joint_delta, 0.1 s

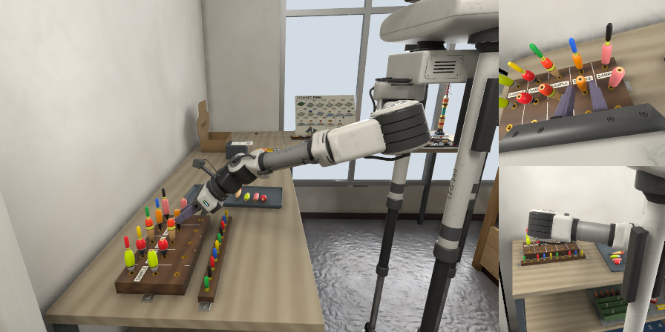R joints -71 97 110 105 139 31 -66, 864 167 77, 79 -4 -62, -4 -100 0, 28. Torso joints 616. Base. Camera 657 866 457, 2 -95 -32, -100 -2 -2

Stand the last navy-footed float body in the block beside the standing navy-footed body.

R486528492530441523488500 B500500500
